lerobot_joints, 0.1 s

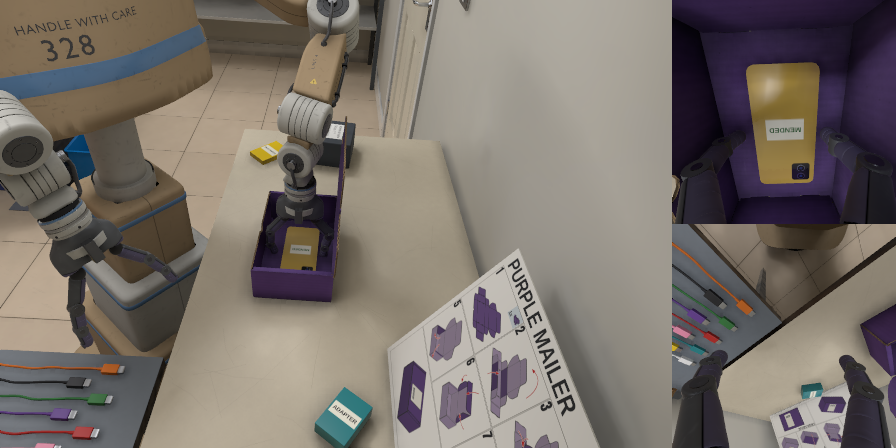R joints 90 33 -114 126 -62 -34 88, 359 -189 129, 34 13 -93, 0 99 14, 126, tips 0 -74 146, 0 74 147. L joints 79 12 -117 79 -58 -6 17, 381 158 18, 1 -1 -100, 78 63 0, 87, tips 0 50 146, 0 -53 147. Torso joints 587. Base. Camera 861 -342 702, -46 59 -66, 75 65 6
{"right_j1.pos": 90.4, "right_j2.pos": 32.7, "right_j3.pos": -113.8, "right_j4.pos": 125.7, "right_j5.pos": -61.6, "right_j6.pos": -33.9, "right_j7.pos": 88.5, "right_grip.pos": 100, "right_thumb_x.pos": 0.0, "right_thumb_y.pos": -74.2, "right_thumb_z.pos": 146.0, "right_index_x.pos": 0.0, "right_index_y.pos": 73.6, "right_index_z.pos": 146.8, "left_j1.pos": 78.9, "left_j2.pos": 11.9, "left_j3.pos": -117.1, "left_j4.pos": 79.4, "left_j5.pos": -58.4, "left_j6.pos": -6.5, "left_j7.pos": 17.5, "left_grip.pos": 69, "left_thumb_x.pos": 0.0, "left_thumb_y.pos": 50.3, "left_thumb_z.pos": 146.1, "left_index_x.pos": 0.0, "left_index_y.pos": -52.8, "left_index_z.pos": 146.6, "t1.pos": 586.7, "forward.pos": 0.0, "left.pos": 0.0, "turn_left.pos": 0.0}

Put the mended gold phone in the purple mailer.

{"right_j1.pos": 90.4, "right_j2.pos": 32.7, "right_j3.pos": -113.8, "right_j4.pos": 125.7, "right_j5.pos": -61.6, "right_j6.pos": -33.9, "right_j7.pos": 88.5, "right_grip.pos": 100, "right_thumb_x.pos": 0.0, "right_thumb_y.pos": -74.0, "right_thumb_z.pos": 146.1, "right_index_x.pos": 0.0, "right_index_y.pos": 73.6, "right_index_z.pos": 146.8, "left_j1.pos": 79.4, "left_j2.pos": 12.0, "left_j3.pos": -116.9, "left_j4.pos": 80.3, "left_j5.pos": -59.0, "left_j6.pos": -6.7, "left_j7.pos": 18.1, "left_grip.pos": 68, "left_thumb_x.pos": 0.0, "left_thumb_y.pos": 48.3, "left_thumb_z.pos": 146.1, "left_index_x.pos": 0.0, "left_index_y.pos": -52.8, "left_index_z.pos": 147.6, "t1.pos": 586.6, "forward.pos": 0.0, "left.pos": 0.1, "turn_left.pos": 0.0}
